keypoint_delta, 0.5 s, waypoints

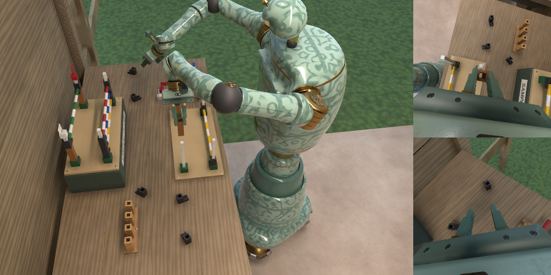R -294 1046 1454, -54 77 34, 52 0 85, 38. L -96 928 923, 6 86 -50, -99 0 -13, 21. Base. Camera 1188, 0 74 67, 100 0 0

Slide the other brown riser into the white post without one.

R436578598490493473471494483 L500502494509500501493500500 B500500500
